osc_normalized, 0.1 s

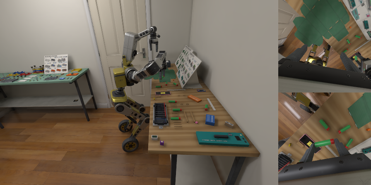R 321 -233 135, -1 1 -100, 73 68 0, 64. L 358 80 328, 0 0 -100, 21 -98 0, 110. Base. Camera -164 -1367 612, 18 87 -46, 96 -25 -9

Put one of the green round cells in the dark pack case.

[-0.023, -0.171, 0.001, -0.001, 0.001, -0.144, 0.02, 0.000, 0.000, 0.000, 0.000, 0.000, 0.000, -1.00, 0.000, 0.000, 0.000]
